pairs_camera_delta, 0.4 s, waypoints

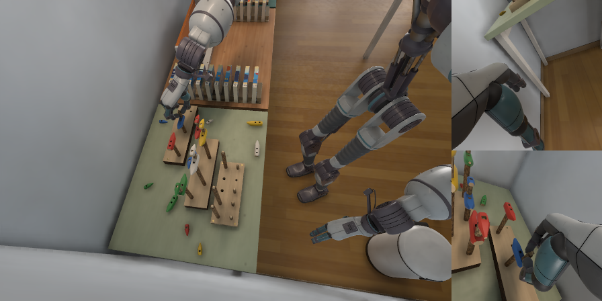R -191 -147 920, 2 49 87, -77 56 -30, 2, tips 24 40 133, 27 71 135, 9 55 79. L 422 324 897, 8 46 89, 96 -28 6, 119, tips 21 14 152, 30 -130 154, 6 -130 154. Base. Camera 1627, -8 -46 -89

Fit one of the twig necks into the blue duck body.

R: position x=-24 y=-3 z=+17 rotation rx=+1.1 ry=-5.6 rz=-6.9 grip=+14 thumb thumb_x=+0 thumb_y=-10 thumb_z=+0 index index_x=-2 index_y=+12 index_z=+0 middle middle_x=+0 middle_y=-1 middle_z=+8 | L: thumb thumb_x=+0 thumb_y=+0 thumb_z=+0 index index_x=+0 index_y=+0 index_z=+0 middle middle_x=+0 middle_y=+0 middle_z=+0 | base forward=+0 left=+0 turn_left=+0.0
